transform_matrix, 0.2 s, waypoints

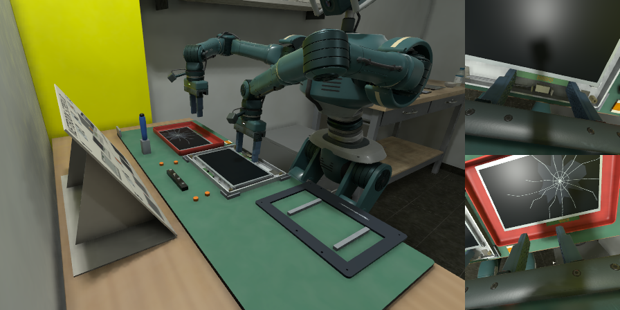R 430 -296 117, -1 0 -100, 7 -100 0, 43. L 357 -41 31, 6 0 -100, 7 -100 0, 79. Base. Camera 793 647 392, -44 -80 -41, -88 48 2
right matrix: 0.997 0.073 -0.007 0.430 0.073 -0.997 -0.001 -0.296 -0.007 0.000 -1.000 0.117; gripper: 0.043
left matrix: 0.995 0.073 0.062 0.357 0.073 -0.997 0.004 -0.041 0.062 0.001 -0.998 0.031; gripper: 0.079
base: 0.000 0.000 0.000

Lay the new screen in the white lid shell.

right matrix: 0.997 0.074 -0.015 0.430 0.074 -0.997 0.002 -0.297 -0.015 -0.003 -1.000 0.117
left matrix: 0.995 0.075 0.071 0.358 0.075 -0.997 0.007 -0.041 0.072 -0.002 -0.997 0.031; gripper: 0.095
